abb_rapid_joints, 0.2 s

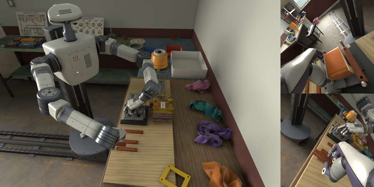R joints 90 24 -100 35 132 -98 -112, 635 -227 102, 0 0 -100, -55 84 0, 5, tips 18 35 106, 17 64 108, 6 45 63, -11 43 56, -22 42 51. L joints 80 15 -83 62 117 -91 -92, 543 19 76, -1 0 -100, 75 66 -1, 46, tips 15 -16 124, 24 -77 126, 6 -76 125, -10 -41 64, -21 -39 59. Torso joints 616. Base. Camera 1062 -536 807, -51 61 -61, 77 63 -2
T_ROB_R: MoveAbsJ [89.6,23.9,-100.5,35.1,132.4,-98.0,-111.8], vmax, fine, tool0;
T_ROB_R: g_MoveTo 4.9;
T_ROB_R: Set_thumb [17.9,34.6,106.1];
T_ROB_R: Set_index [17.5,64.2,107.9];
T_ROB_R: Set_middle [6.4,44.8,62.9];
T_ROB_R: Set_ring [-10.5,42.6,56.0];
T_ROB_R: Set_little [-21.9,41.5,51.0];
T_ROB_L: MoveAbsJ [79.5,15.3,-82.9,62.3,116.6,-90.7,-92.0], vmax, fine, tool0;
T_ROB_L: g_MoveTo 46.0;
T_ROB_L: Set_thumb [15.0,-15.6,124.5];
T_ROB_L: Set_index [23.7,-76.9,125.8];
T_ROB_L: Set_middle [6.4,-76.4,125.2];
T_ROB_L: Set_ring [-9.8,-41.2,63.6];
T_ROB_L: Set_little [-21.4,-39.2,58.8];
Set_torso [616.4];
Set_base [0.0,0.0,0.0];

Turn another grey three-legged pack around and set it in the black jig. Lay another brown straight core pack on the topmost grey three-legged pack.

T_ROB_R: MoveAbsJ [89.6,24.0,-100.5,35.4,132.5,-98.0,-111.7], vmax, fine, tool0;
T_ROB_R: g_MoveTo 0.0;
T_ROB_R: Set_thumb [19.8,52.0,95.0];
T_ROB_R: Set_index [21.6,45.9,96.7];
T_ROB_R: Set_middle [6.4,44.8,62.8];
T_ROB_R: Set_ring [-10.8,42.9,55.7];
T_ROB_R: Set_little [-21.5,41.5,51.0];
T_ROB_L: MoveAbsJ [80.0,15.3,-82.6,62.3,116.8,-91.1,-91.6], vmax, fine, tool0;
T_ROB_L: g_MoveTo 45.7;
T_ROB_L: Set_thumb [16.0,-14.8,123.9];
T_ROB_L: Set_index [24.2,-76.9,125.2];
T_ROB_L: Set_middle [6.4,-75.4,125.2];
T_ROB_L: Set_ring [-9.8,-41.2,65.6];
T_ROB_L: Set_little [-21.2,-39.3,59.9];
